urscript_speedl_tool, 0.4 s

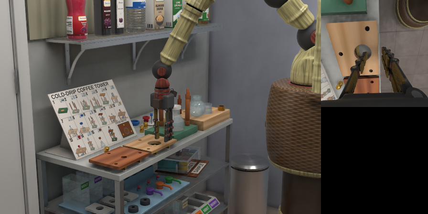R 7 590 1912, 1 100 0, 82 0 -57, 43. Base. Camera 657, 0 24 97, 100 0 0

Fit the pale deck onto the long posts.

speedl(in_tool([-0.001, 0.000, 0.001, 0.00, 0.00, -0.01]), a=5)
rq_move(172)
set_base([0.000, 0.000, 0.000])
